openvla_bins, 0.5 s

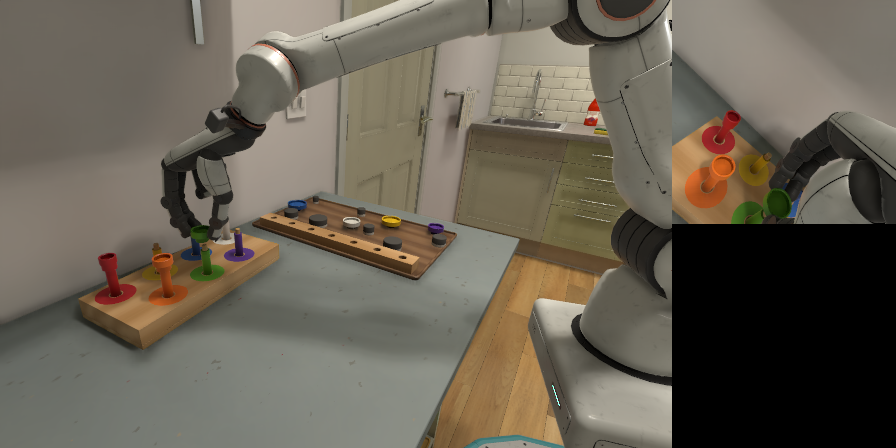R -232 6 646, -6 92 40, -93 -20 32, 27, tips 22 42 176, 33 91 178, 9 90 177, -15 61 79, -31 59 73. Base. Camera 1248, 3 -92 -39

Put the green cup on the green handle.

127 134 135 128 128 128 22 128 128 128 128 128 128 128 128 128 128 128 128 128 128 128 128 128 128
